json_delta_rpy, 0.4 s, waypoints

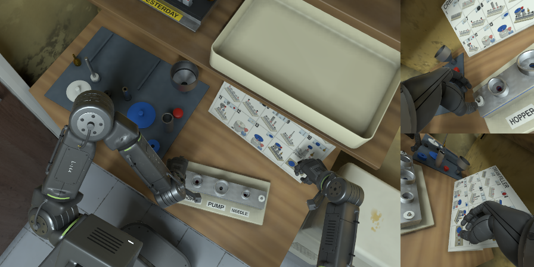R 601 -261 172, 0 1 -100, 51 86 0, 8, tips 12 29 104, 20 50 105, 5 50 105, -8 34 56, -18 32 50. L 393 43 109, 0 1 -100, -89 -45 0, 31, tips 13 -18 104, 20 -61 105, 5 -62 106, -8 -35 51, -18 -33 47. Base. Camera 182 -125 1251, 29 17 -94, 60 -79 5

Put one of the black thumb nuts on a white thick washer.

{"right": {"position": {"x": -0.1, "y": 0.9, "z": 0.3}, "thumb": {"thumb_x": -0.2, "thumb_y": 0.0, "thumb_z": 0.2}, "index": {"index_x": 0.2, "index_y": -0.5, "index_z": 0.1}, "middle": {"middle_x": 0.8, "middle_y": -0.6, "middle_z": 0.2}, "ring": {"ring_x": -0.1, "ring_y": 0.7, "ring_z": -0.2}, "little": {"little_x": 0.3, "little_y": 0.0, "little_z": 0.6}}, "left": {"position": {"x": 51.8, "y": 136.5, "z": 29.6}, "rotation": {"roll": -0.5, "pitch": -0.3, "yaw": -20.0}, "grip": 0.43, "thumb": {"thumb_x": -0.3, "thumb_y": 1.8, "thumb_z": 0.0}, "index": {"index_x": 0.0, "index_y": -2.6, "index_z": 0.0}, "middle": {"middle_x": 0.0, "middle_y": -1.8, "middle_z": -0.8}, "ring": {"ring_x": 0.0, "ring_y": 0.0, "ring_z": 3.0}, "little": {"little_x": -0.2, "little_y": -0.1, "little_z": 2.5}}}
